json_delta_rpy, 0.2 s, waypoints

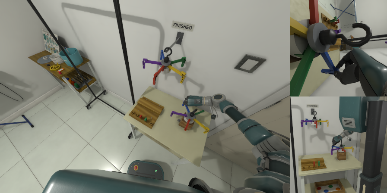R 592 -262 138, 57 18 -80, -22 97 7, 0, tips 14 39 123, 16 58 125, 7 45 63, -10 43 56, -22 42 51. Base. Camera 126 5 788, 60 8 -80, 13 -99 0

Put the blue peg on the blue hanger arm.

{"arm": {"position": {"x": -1.5, "y": -0.2, "z": -9.6}, "rotation": {"roll": -0.2, "pitch": 0.2, "yaw": 0.0}, "grip": 0.01, "thumb": {"thumb_x": 6.8, "thumb_y": 37.4, "thumb_z": -22.4}, "index": {"index_x": 8.3, "index_y": -38.0, "index_z": -23.9}, "middle": {"middle_x": 0.0, "middle_y": 0.0, "middle_z": -0.1}, "ring": {"ring_x": -0.1, "ring_y": 0.2, "ring_z": -0.4}, "little": {"little_x": 0.6, "little_y": -0.8, "little_z": 0.2}}}
